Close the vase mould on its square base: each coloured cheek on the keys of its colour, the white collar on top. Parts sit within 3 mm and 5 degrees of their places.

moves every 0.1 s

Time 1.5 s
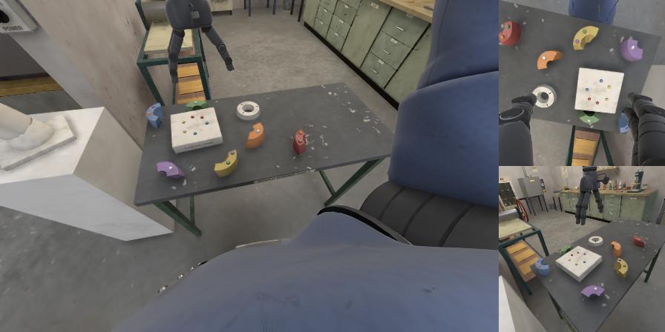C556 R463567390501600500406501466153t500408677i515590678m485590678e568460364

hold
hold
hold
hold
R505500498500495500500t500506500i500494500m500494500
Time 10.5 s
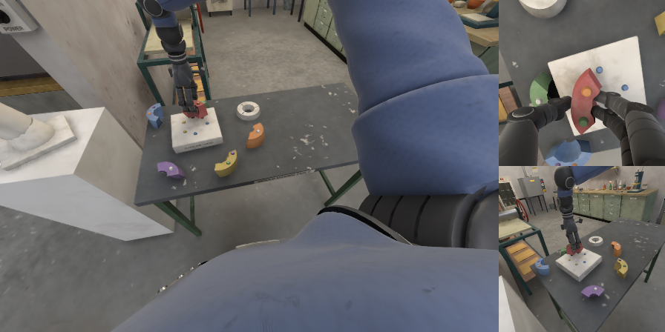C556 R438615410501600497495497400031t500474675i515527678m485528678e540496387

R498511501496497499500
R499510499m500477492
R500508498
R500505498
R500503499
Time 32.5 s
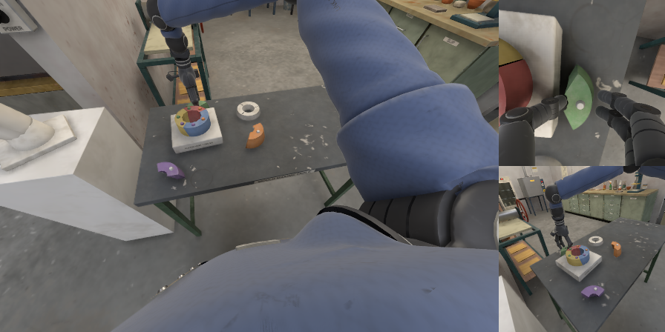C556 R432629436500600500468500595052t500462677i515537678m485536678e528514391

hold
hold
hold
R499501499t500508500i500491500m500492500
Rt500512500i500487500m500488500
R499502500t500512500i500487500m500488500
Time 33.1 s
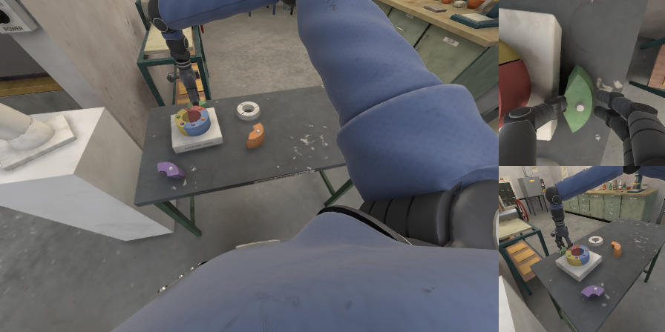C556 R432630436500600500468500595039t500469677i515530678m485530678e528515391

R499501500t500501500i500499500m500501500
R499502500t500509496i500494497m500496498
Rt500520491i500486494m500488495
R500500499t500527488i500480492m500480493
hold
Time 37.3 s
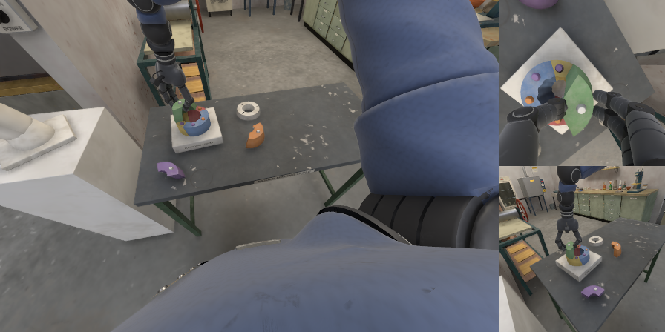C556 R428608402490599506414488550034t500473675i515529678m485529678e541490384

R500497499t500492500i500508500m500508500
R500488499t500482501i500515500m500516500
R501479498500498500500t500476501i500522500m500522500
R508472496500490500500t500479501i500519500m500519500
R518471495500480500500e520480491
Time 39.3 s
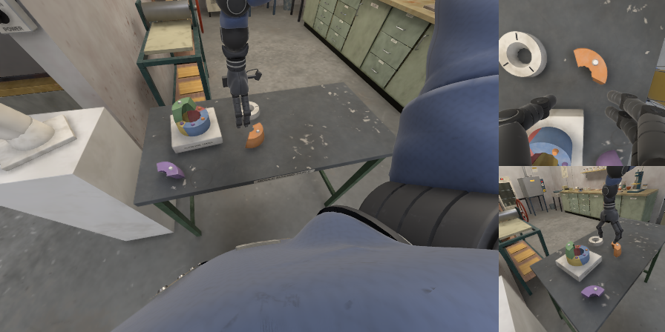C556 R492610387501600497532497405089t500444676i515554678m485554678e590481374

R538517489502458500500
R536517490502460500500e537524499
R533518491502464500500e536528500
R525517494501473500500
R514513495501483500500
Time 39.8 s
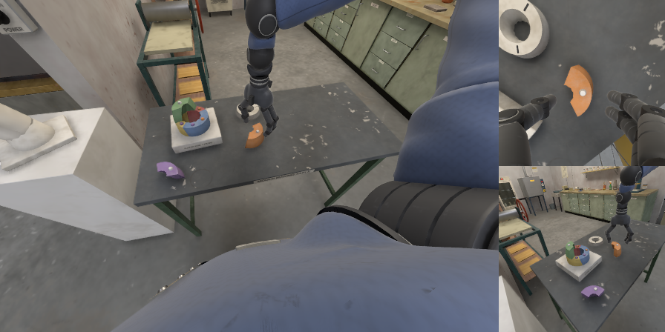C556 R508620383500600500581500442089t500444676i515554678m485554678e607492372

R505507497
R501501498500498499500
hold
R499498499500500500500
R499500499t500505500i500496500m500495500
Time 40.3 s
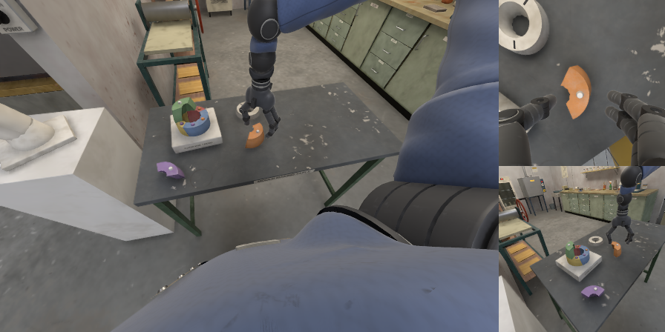C556 R510621383501600500584500445089t500444676i515554678m485554678e608493373

R499505498t500512500i500488500m500488500
R498512498t500512500i500488500m500488500
R498518498t500512500i500488500m500488500
R499521499t500512500i500488500m500488500
R500519499t500512500i500488500m500488500
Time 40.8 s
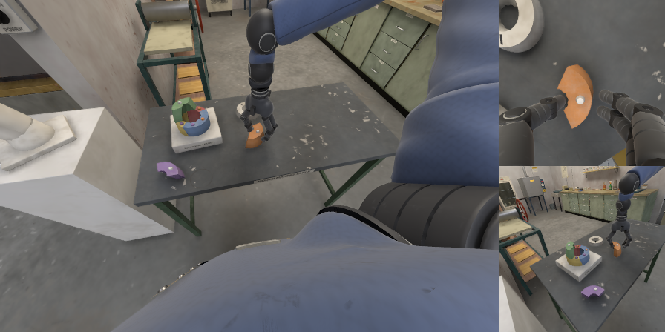C556 R509630383501600500584499445053t500462677i515537678m485537678e607497375

R500514499t500512500i500488500m500488500e502516506
R500506498t500512500i500488500m500488500e503512503
Rt500511500i500488500m500489500e503507501
Rt500506499i500495499m500496499
Rt500516494i500489496m500489496
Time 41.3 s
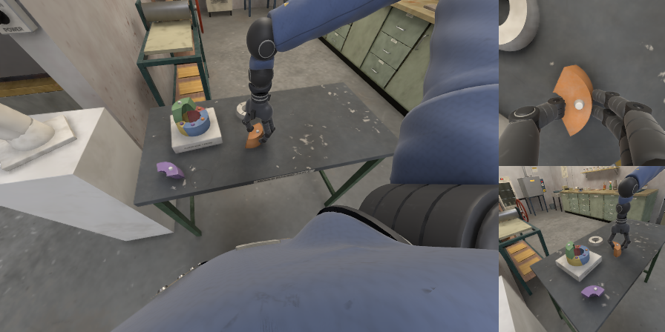C556 R509633383501600500584499445032t500472677i515527679m485527678e607501377

R499498499t500526488i500481492m500481492
R498493500t500526488i500479492m500479492
R495487500500498500500t500527489i500477492m500477492
R486479502500494500500t500525490
R476473505500490499500
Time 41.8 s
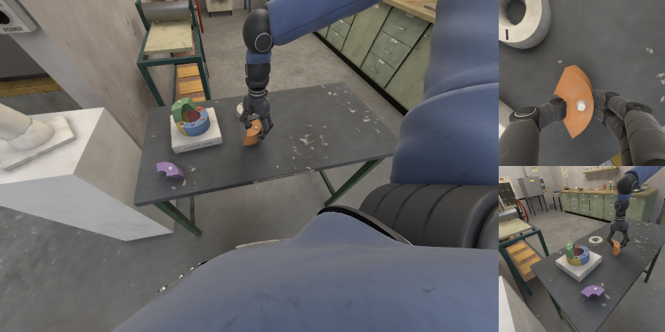C556 R505627383501600500587499450027t500476675i515526678m485526678e605499377

R464465509500486498500i500476491
R455460512499482498500e456473503
R451459513499479498500e451471501
R450461512499478498500e449473500
R450463512500479498500e449475499
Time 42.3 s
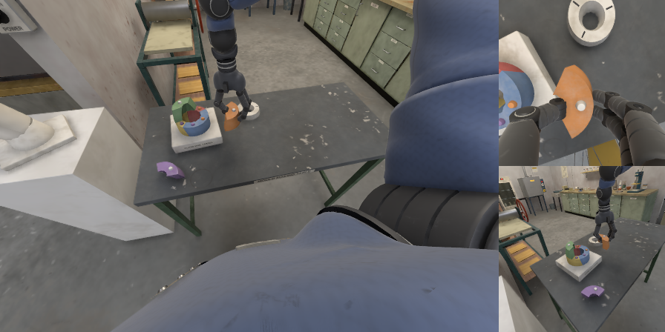C556 R482608390506600499598494483027t500476675i515525678m485526678e581484378

R449463513500479498500e448476496
R448464513500478498500e446477494
R448466513501478498500e446479492
R450469512501479498500e447481490
R455475510501481498500e451486490
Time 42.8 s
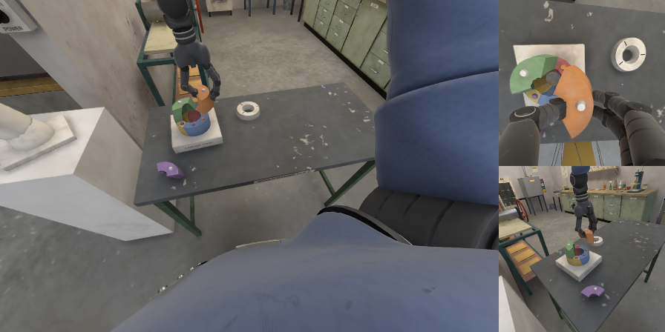C556 R456592398510599501597490522027t500476675i515525678m485525678e552472375

R466485508501486499500e464492493
R479494505501491500500e477498497
R491498502501495500500e490501500
Re497502501
hold
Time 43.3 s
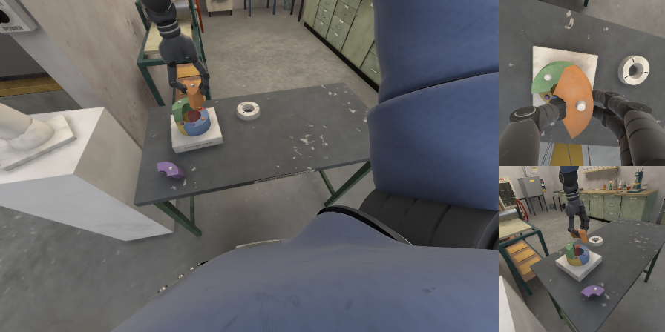C556 R449590401511599504593488534027t500476675i515525678m485525678e541469372

hold
R500506499500501501500
R500516499500502500500
R501525499500502500500
R500528499
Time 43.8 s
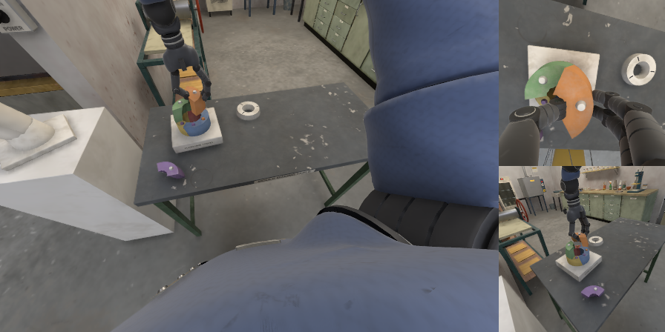C556 R449599401511599503594489531027t500476675i515525678m485525678e541473375

R500525498e495515509
R500517498
R499509498
R500506498
R500505499
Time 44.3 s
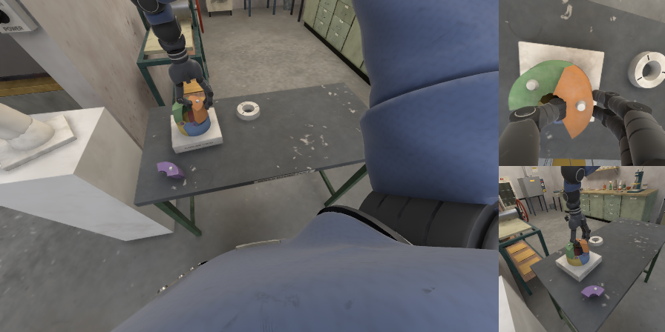C556 R449608401511599503594489532027t500476675i515525678m485525678e540478378

R500504499
R499501499
R499499498
hold
hold
R499500499t500519493i500482494m500482494
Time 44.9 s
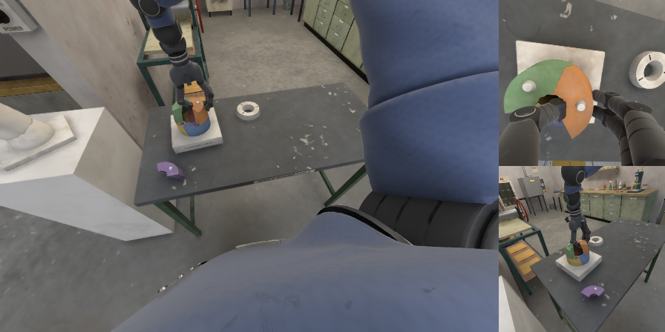C556 R449609401511599504594489531027t500476675i515525678m485525678e539480379

Rt500506498i500494498m500494498
Rt500499500i500501500m500501500
Rt500498500i500502500m500502500
Rt500497500i500503500m500503500
R500497499t500496500i500504500m500504500
R500490498t500488501i500511500m500511500
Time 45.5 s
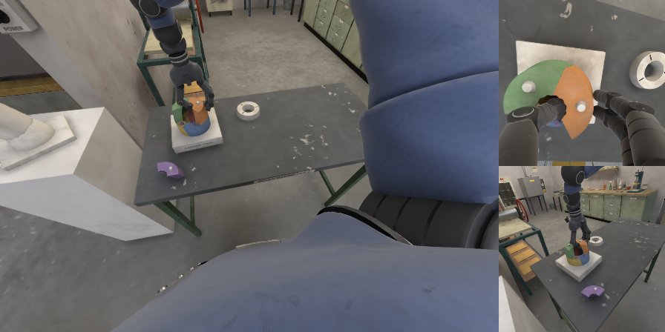C556 R449609401511599503594489532035t500472676i515529678m485529678e539480379

R500482498i500509500m500509500
R499478499
R499479499
R499486499t500498500
hold
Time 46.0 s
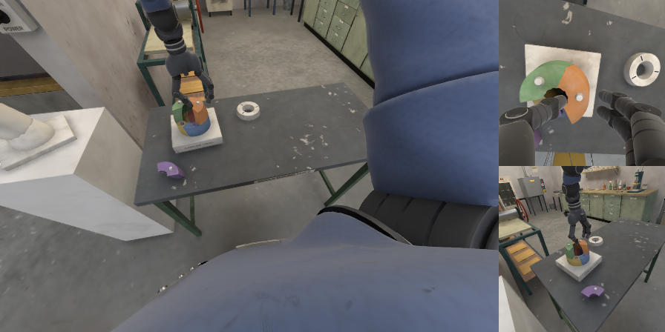C556 R449600401510599504594489531054t500461677i515538678m485538678e541475376

hold
hold
R498490493500499500500t500496500i500504500m500504500
R495483486500496500500t500487500i500512500m500512500
R488482469500489501500t500484500i500516500m500516500e496487491
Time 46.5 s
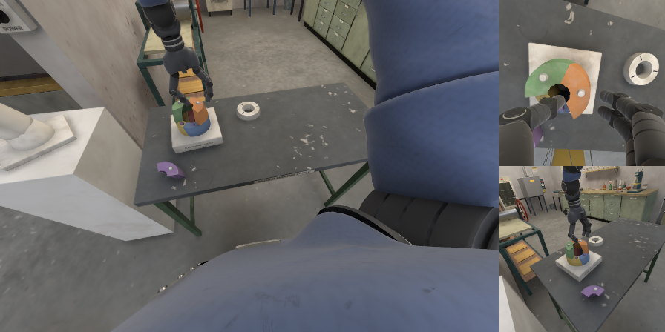C556 R448597398510599504594489534064t500456677i515542678m485542678e541473375

R481488452499483502500t500487500e493488491
R477497441499480502500e489493494
R475506439498479503500e485498497
R475513439498478503500e481503499
R476517440497478502500e477506500
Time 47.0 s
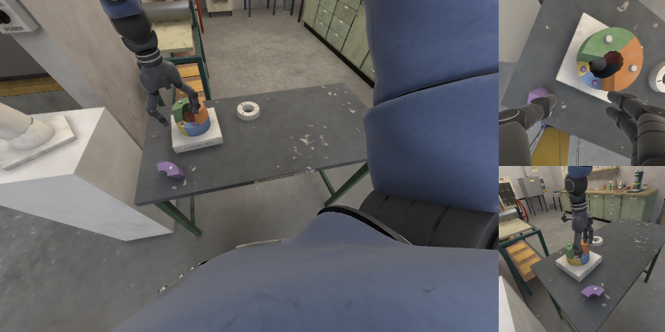C556 R437598371505600505576493564088t500444677i515554678m485554678e534469371

R476522440497479502500
R477527443497480502500i500501500
R480533449497482502500
R483537457497485502500
R489534472498491502500
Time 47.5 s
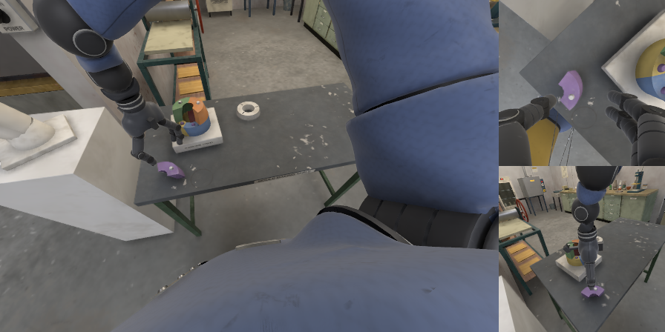C556 R426614343502600502550498587089t500444677i515555678m485554678e517476372

R494526486499496501500
R498513495
hold
hold
hold
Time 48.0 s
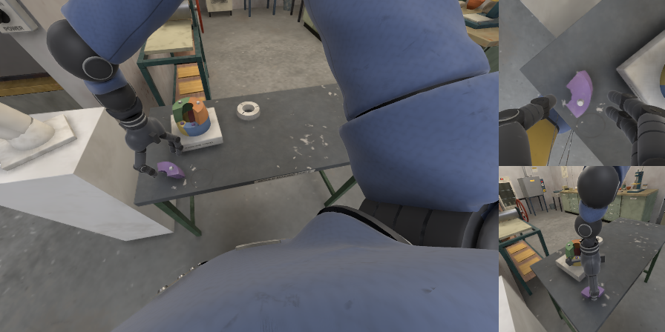C556 R424621340501600501547499588089t500444677i515555678m485554678e513481374

hold
hold
R500500499500499500500
R500500500
R499499500500500500500
R499499499
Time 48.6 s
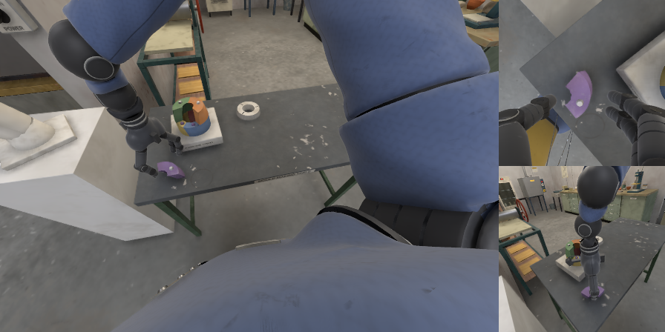C556 R424621340501600500546499589089t500444677i515555678m485554678e513481374

hold
hold
R501505499t500508500i500492500m500492500e499502501
R502513499t500512500i500488500m500488500
R501521499t500512500i500488500m500488500
R500524499t500512500i500488500m500488500
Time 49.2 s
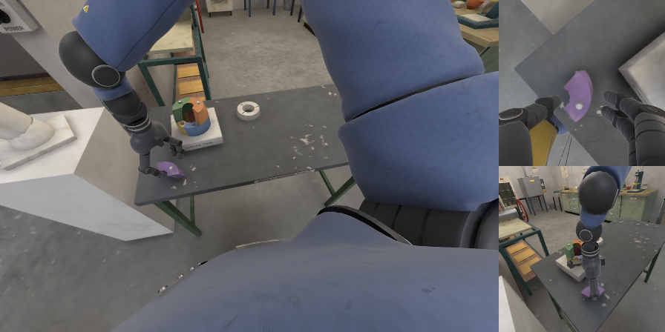C556 R425626340501600500546499589069t500454677i515545678m485545678e511484375

R500520498t500512500i500488500m500488500
R500514498501500500500t500512500i500488500m500488500
R500507498t500512500i500487500m500488500
Rt500512500i500487500m500488500
Rt500501500i500498500m500499500
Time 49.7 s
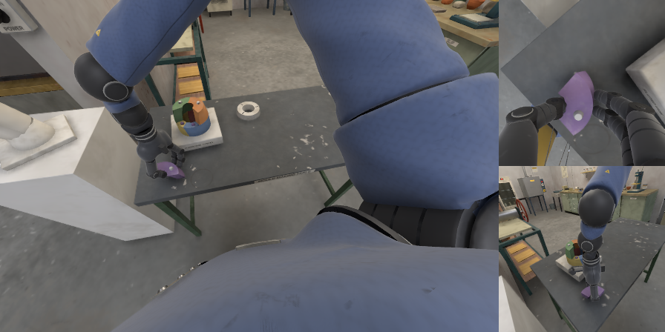C556 R425633340501600501546499589034t500471677i515528679m485528678e509489377

Rt500506497i500495498m500496498
R499498499t500518493i500488495m500488496
R499493499t500528488i500480492m500480493
R500485500500502500500t500524490
R501474503500508500500t500524490i500477492m500477492
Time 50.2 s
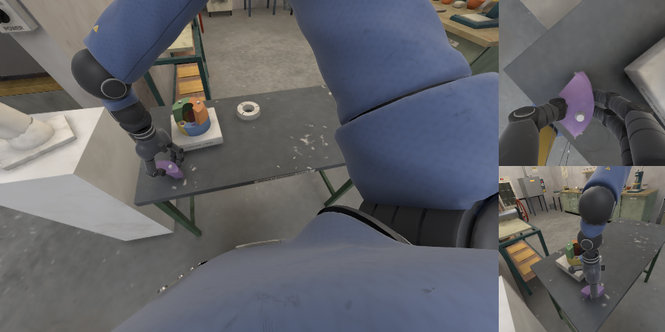C556 R425631340501600501547499588028t500476675i515526678m485526677e510487376

R502465508500515500500e517482496
R503460515501526499500e521481497
R505460520501536499500i500478492e523486499
R505464523500542499500e523491501
R506468524500544498500
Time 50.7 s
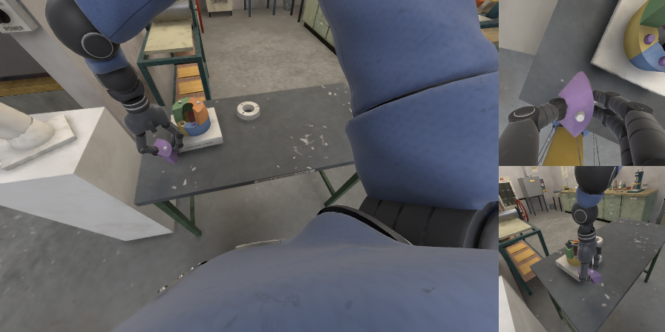C556 R427612349502600501585498553028t500476675i515526678m485526677e521479375

R506473525500544498500
R505475525501544498500
R505477525500544498500e514502504
R506479524500545498500e513502504
R507481524500545498500e512498501
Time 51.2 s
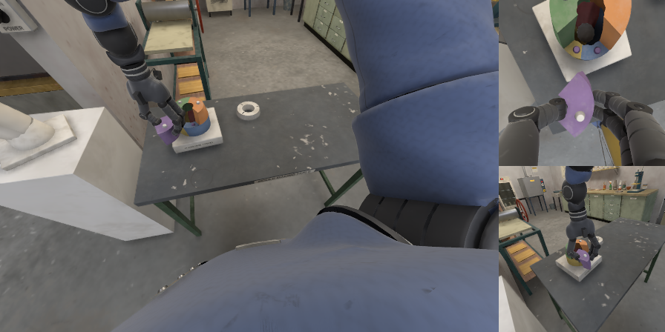C556 R431600362505600498597495474027t500476675i515526678m485526677e530479377

R506482525500545498500e511491496
R506483524499544498500e512495499
R506484524499544498500e513501503
R506487525499545498500e513496500
R506489525499545499500e515499501
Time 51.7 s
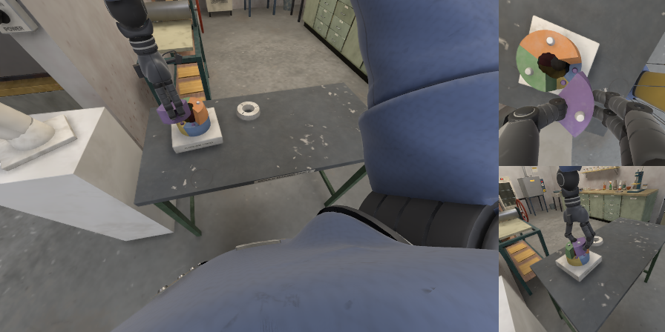C556 R434592376504600493546492412027t500476675i515526678m485525677e538476376

R506490523499542499500e516507506
R506494521499538499500e516514510
R504499516500529499500e511514509
R502503509500519500500e507512507
R501501503500509500500
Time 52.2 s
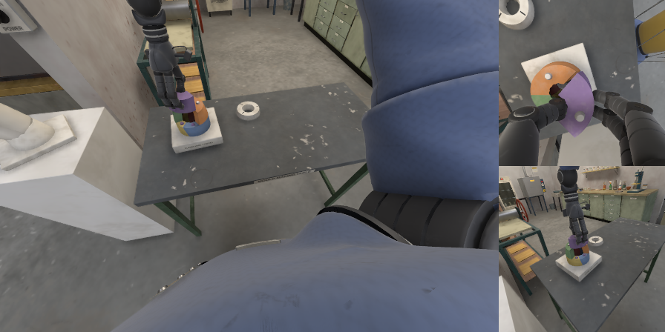C556 R437591385499600490488490401027t500476675i515526678m485525677e545481380

hold
R499498498
hold
hold
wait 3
R500497498
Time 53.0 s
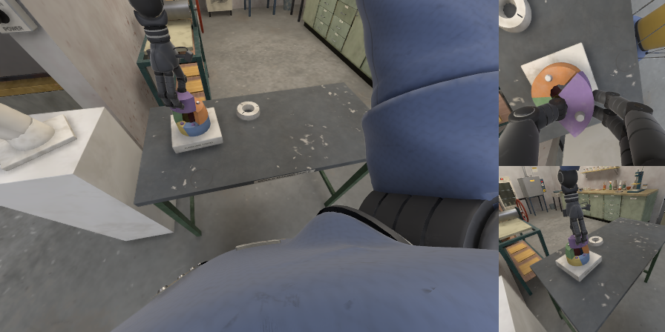C556 R437591386499600490486490401027t500476675i515526678m485525677e545481380

hold
Rt500523492
hold
R498503499499500500500
R496511499497501499500
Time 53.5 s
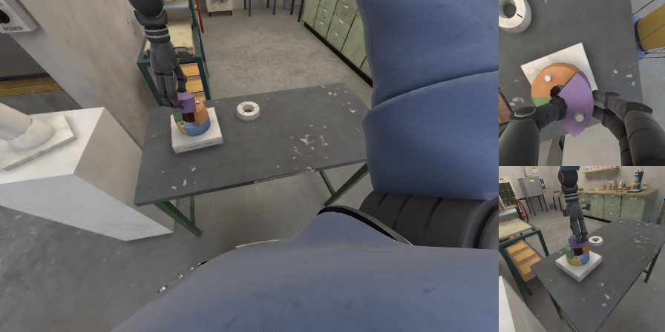C556 R437591386499599490486490402027t500476676i515525677m485525677e545482380

R496520499496501499500
R497528499
R498527499499500500500
R499521498
R500514498e497509504
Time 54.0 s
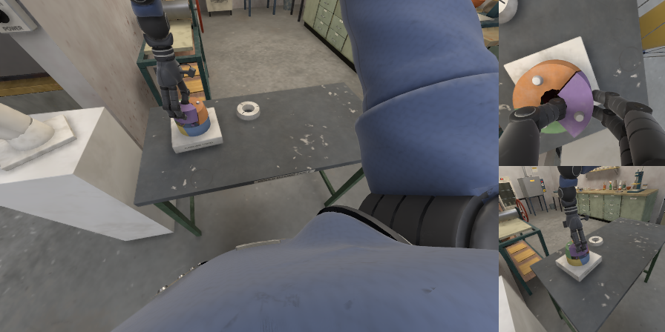C556 R436605385500599486485486402027t500475676i515525677m485525677e542491384

R500509498e497505502
R500506499
R499505499
R499503499
hold
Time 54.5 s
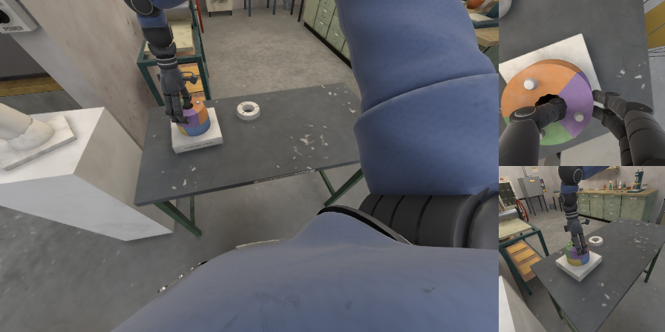C556 R436609386500599486485486402027t500476676i515525677m485525677e541493385

hold
R500500499t500512496i500489497m500489497
R500501499t500501500i500499500m500499500
Rt500499500i500501500m500501500
Rt500497500i500503500m500503500
Rt500497500i500504500m500503500
R499497499t500491500i500508500m500508500
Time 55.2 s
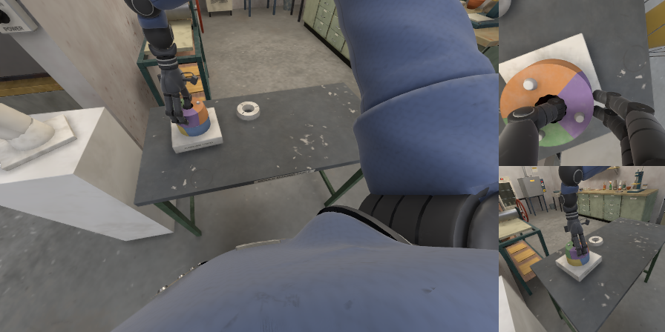C556 R436610386500599486485486402034t500472676i515528678m485528678e542493386

R499489498t500490500i500509500m500510500
R499481498m500507500
R500478498
R500479499
R500487499t500499500
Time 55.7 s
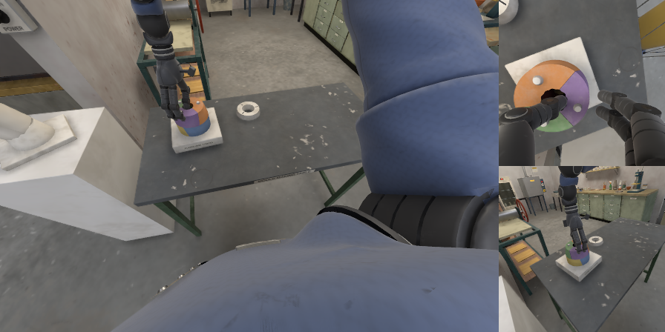C556 R436602386500599486485486402052t500462676i515537678m485537678e543489384

hold
hold
R501491500t500495500i500504500m500505500
R505483503500501500500t500487500i500513500m500513500
R518479512501504500500t500479500i500521500m500521500e517488495
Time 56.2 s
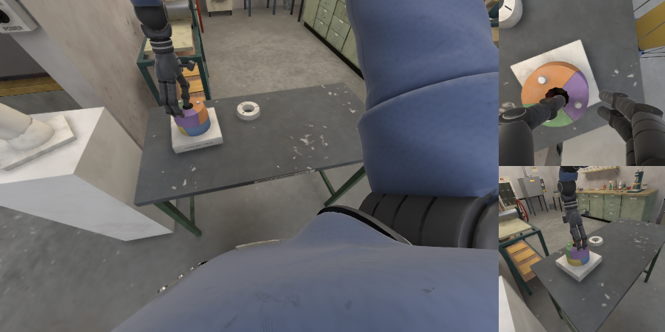C556 R437597386500599486485486402062t500457676i515541678m485541678e544487383

R532481523503507499500t500475500i500526500m500526500e527479490
R543488532503509499500t500477500i500527500m500527500e535479489
R548495535503509500500t500473500i500522500m500527500e539490494
R550503537504510499500t500476501i500521501m500526500e541502499
R550508537504510499500t500482500e539508501
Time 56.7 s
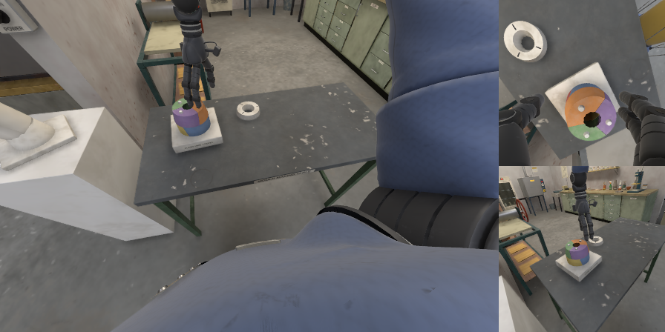C556 R459593403498600491469491405142t500417677i515579679m485583679e563480379

R549513536504510498500t500492500i500511499e535511502
R548517535504510498500t500496499e533513503
R546522533504510498500t500499500e530515503
R544526532504509499500e530525506
R542533530503509498500i500501500e527531509
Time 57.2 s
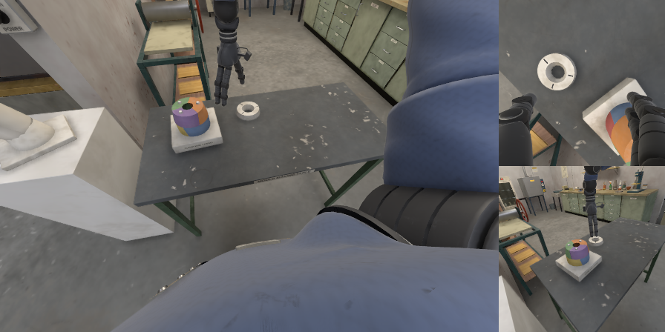C556 R484603422499600497453497412153t500408677i515590678m485591678e581487380

R539539528503508498500e522531509
R530545522503506499500e514528509
R521547515503504499500
R511539507502503499500
R504528502
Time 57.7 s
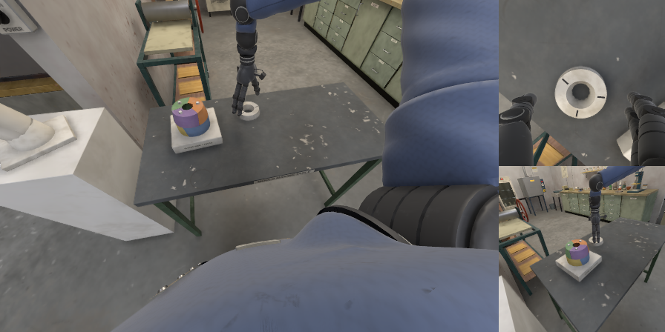C556 R498626433501600500444500417153t500408677i515590678m485591678e588502384

R501513499
R500503499
hold
hold
R499509499t500508500i500492500m500491500
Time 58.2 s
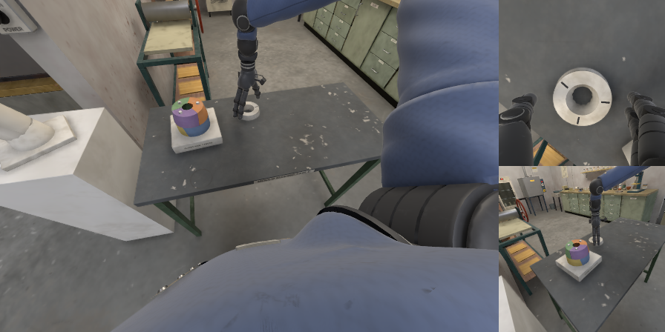C556 R499630433501600501444501417153t500408677i515590678m485591678e588504385

R498519499500499500500t500512500i500488500m500488500
R499520499i500489499m500490499
R499512499t500508499i500489499m500491499e501515504
R500505499t500507499i500489499m500490499e505515503
Rt500507500i500487500m500488500e504515503
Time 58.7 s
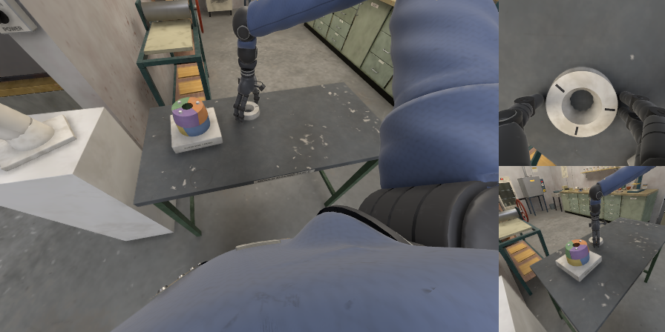C556 R499637433500600500445501417131t500422676i515574677m485576678e589510387

Rt500508500i500487500m500487500
R500502499t500508500i500492501m500493501
Rt500509500i500493501m500493501
Rt500505501i500497501m500497501
R500501499t500507502i500488501m500488501
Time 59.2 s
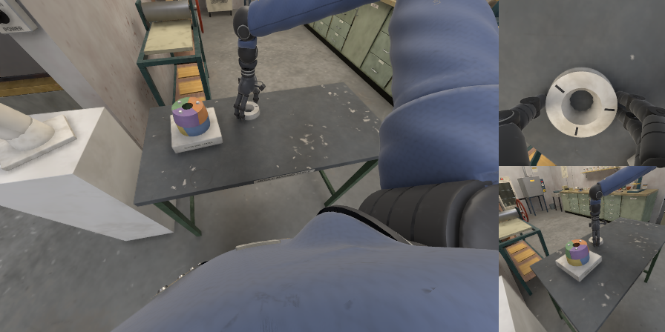C556 R499637433500600500445500417117t500429676i515567677m485569677e589512387

R500495499t500519502i500478501m500478501
R499487498t500529501i500470500m500471500
R497471498t500531500i500474499m500477500
R495456496t500536499i500472498m500475499
R489444492500499500500t500535499m500476499e496472492
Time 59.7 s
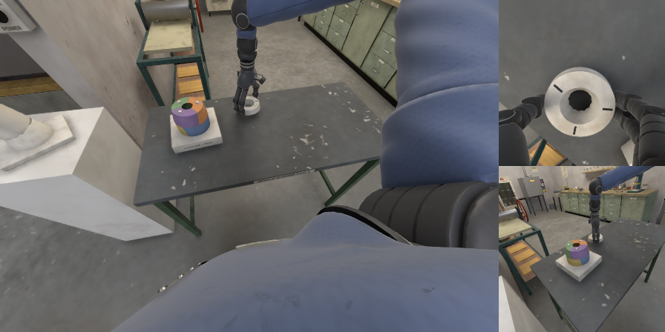C556 R498627432500600501444501417112t500428677i515562678m485563678e590506385

R481440487500498500500t500532499i500474498m500477499e489468492
R470441482500498500500t500530500i500476499m500479500e481470494
R462448477500497500500t500527500i500478499m500481499e474470494
R455456473499496499500t500525501i500480500m500482500e463462491
R451462470499496499500t500524501i500481500m500484500e459466492
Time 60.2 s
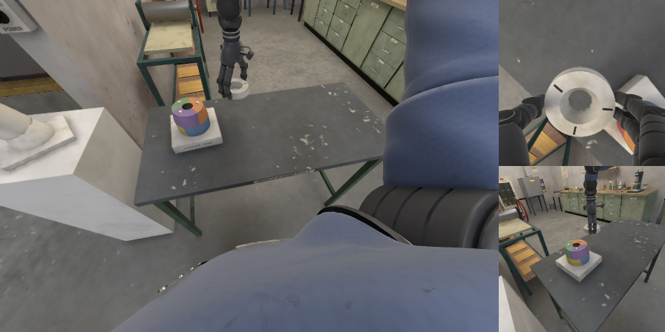C556 R482600423500600501448501414112t500428677i515562678m485563678e580488380

R448469467500496500500t500523501e459477495
R446477466500496500500t500522501i500482500m500485500e460486498
R444483466500496500500e455485496
R443489465499496500500t500521501m500486500e450479491
R445496465499495501500i500483500e452486493
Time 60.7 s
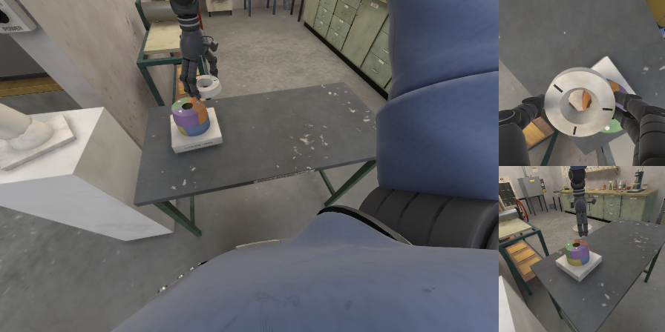C556 R454589406501600501455501411113t500428677i515563678m485563678e556475377

R451501468500496501500e459497498
R465506477500497501500e470506502
R479508486e482508503
R491506494
hold
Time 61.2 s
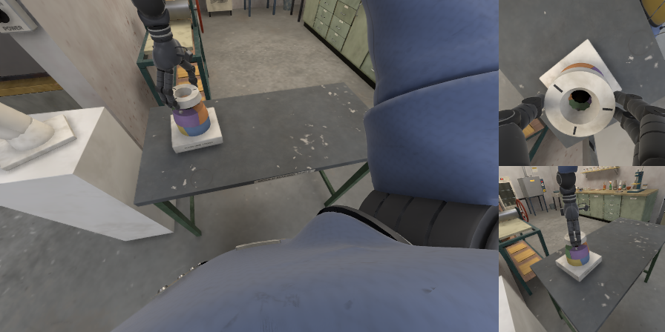C556 R438592396501600501459501409113t500428677i515563678m485563678e542475376

hold
hold
R499504498
R500510498
R500512498
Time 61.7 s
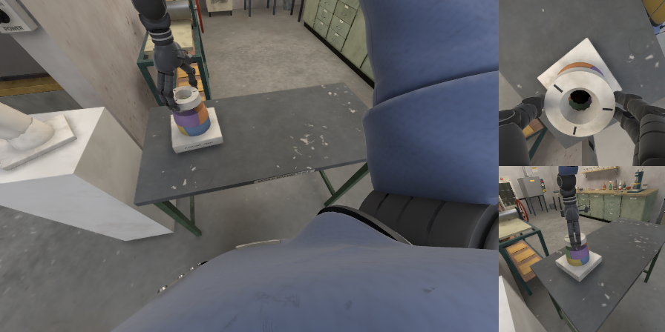C556 R438595396500600500459501409113t500428677i515563678m485563678e542477377

R500510498
R500507498
R500506498
R499505498500500499500
R499504499
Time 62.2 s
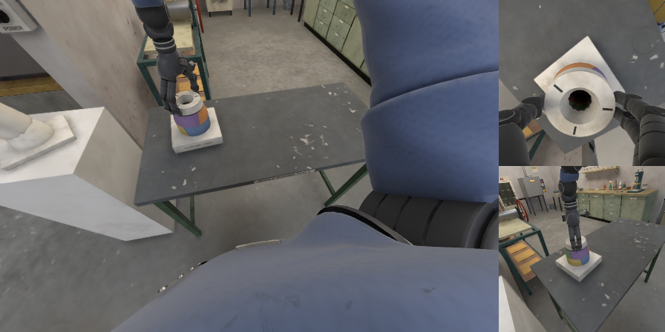C556 R438599396501600500459501409113t500428677i515563678m485563678e541480379

R499502499
hold
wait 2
Rt500516501i500487500m500490500
R499500499t500505501i500496500m500496500
Rt500499500i500501500m500501500
